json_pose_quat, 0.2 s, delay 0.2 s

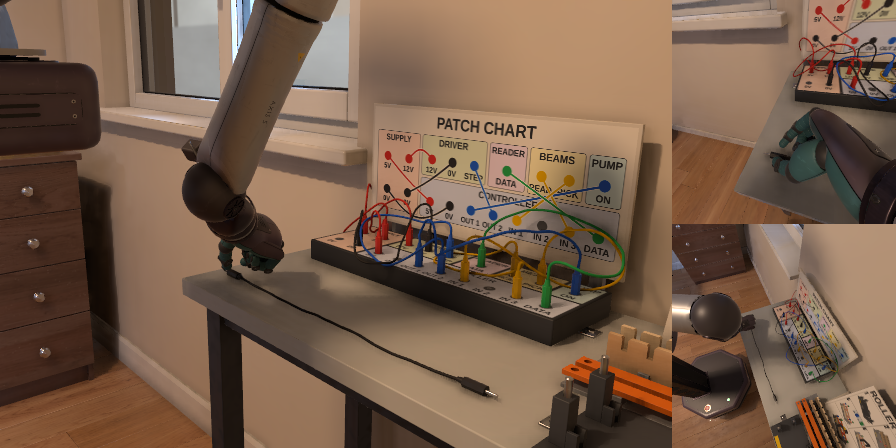R 410 104 29, 2 64 -77, 100 -3 0, 7, tips 15 31 124, 15 63 125, 6 44 74, -10 40 66, -22 39 59. Base. Camera -98 -701 332, 64 73 -25, 75 -66 1
{"arm": {"position": [0.410, 0.104, 0.029], "rotation": [0.238, -0.676, -0.653, -0.246], "gripper": 0.007, "thumb": [0.015, 0.031, 0.124], "index": [0.015, 0.063, 0.125], "middle": [0.006, 0.044, 0.074], "ring": [-0.010, 0.040, 0.066], "little": [-0.022, 0.039, 0.059]}, "base": [0.000, 0.000, 0.000]}

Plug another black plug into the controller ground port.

{"arm": {"position": [0.409, 0.103, 0.009], "rotation": [0.240, -0.673, -0.656, -0.244], "middle": [0.006, 0.044, 0.073], "little": [-0.021, 0.039, 0.060]}}
